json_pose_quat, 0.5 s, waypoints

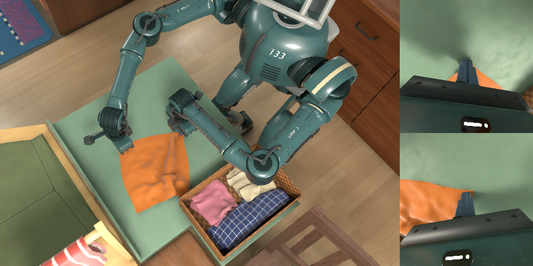R 601 -85 13, 1 0 -100, 1 -100 0, 0. L 405 -16 14, 0 -1 -100, -1 100 -1, 1. Base. Camera 734 436 1212, -28 -31 -91, -79 61 4
{"right": {"position": [0.601, -0.085, 0.013], "rotation": [0.000, -1.000, -0.003, -0.003], "gripper": 0.000}, "left": {"position": [0.405, -0.016, 0.014], "rotation": [0.002, 0.005, -1.000, 0.004], "gripper": 0.001}, "base": [0.000, 0.000, 0.000]}

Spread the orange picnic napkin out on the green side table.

{"right": {"position": [0.597, -0.100, 0.010], "rotation": [-0.003, -1.000, -0.025, -0.003]}, "left": {"position": [0.400, -0.044, 0.011], "rotation": [0.004, 0.030, -1.000, 0.003], "gripper": 0.000}}
